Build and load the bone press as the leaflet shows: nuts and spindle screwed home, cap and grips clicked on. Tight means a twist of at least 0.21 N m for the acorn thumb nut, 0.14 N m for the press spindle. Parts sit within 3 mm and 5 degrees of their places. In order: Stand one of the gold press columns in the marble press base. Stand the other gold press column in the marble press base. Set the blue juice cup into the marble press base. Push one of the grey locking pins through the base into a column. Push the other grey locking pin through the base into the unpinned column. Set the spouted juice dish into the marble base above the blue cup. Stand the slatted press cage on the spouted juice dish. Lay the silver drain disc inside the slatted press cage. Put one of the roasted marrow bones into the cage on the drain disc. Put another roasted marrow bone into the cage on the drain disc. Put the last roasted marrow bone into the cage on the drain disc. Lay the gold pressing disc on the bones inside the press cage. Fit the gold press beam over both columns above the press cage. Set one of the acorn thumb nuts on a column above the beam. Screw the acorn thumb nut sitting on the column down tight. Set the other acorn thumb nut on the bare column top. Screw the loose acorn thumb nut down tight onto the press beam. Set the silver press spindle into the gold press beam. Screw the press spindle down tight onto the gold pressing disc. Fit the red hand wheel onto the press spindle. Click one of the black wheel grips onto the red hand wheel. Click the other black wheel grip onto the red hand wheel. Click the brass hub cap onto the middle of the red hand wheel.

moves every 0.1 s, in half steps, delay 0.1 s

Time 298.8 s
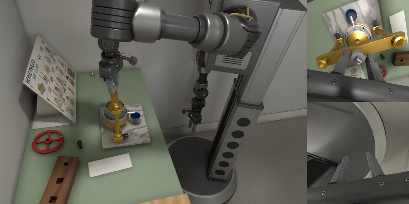C542 R584797514493597477470519593040e588667541 L467647431500600500487500401038e480552377

L500500500500394500500
L501500498500392500500e499506497
L501500498500392500500
L502498501500394500500e500498504
L502500501500392500500e501486506
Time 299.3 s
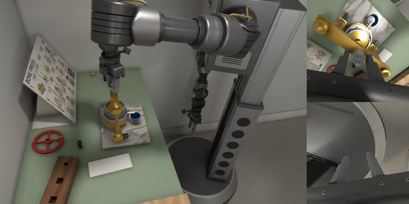C542 R584797514493597477469519593040e588667541 L468647431500600500576500435038e480554376

L500500500500394500500
L500498500500392500500
L500500500500392500500e498508499
L500500500500392500500
L500500500500394500500e501490503
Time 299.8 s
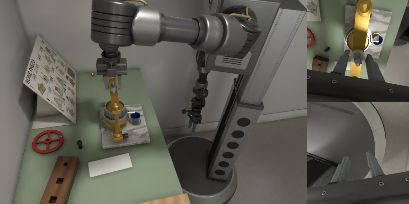C542 R584797514493597477469519593040e588667541 L468647431500600500596501529038e480555376

L500500500500404500500e501484506
L500498500500424500500
L500500500500450500500
L501502498502476501500
hold
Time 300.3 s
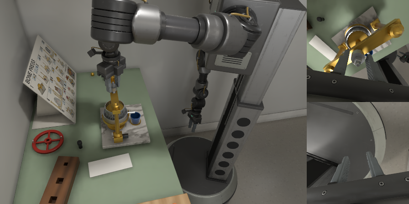C542 R584797514493597477470519593040e588667540 L467647431500600499555501584038e480553377

hold
L499498502500502500462
hold
hold
hold
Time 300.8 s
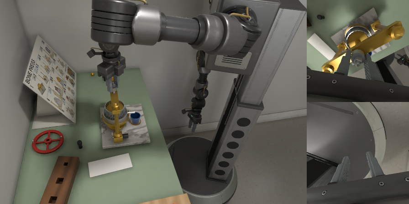C542 R584797514493597477470519593040e588667540 L468647431499600500554500584029e480553376

L500500500500512500500
L500500500500536500500
L500500500498564499500e500488507
L500500500498588499500
L500500500498602499500
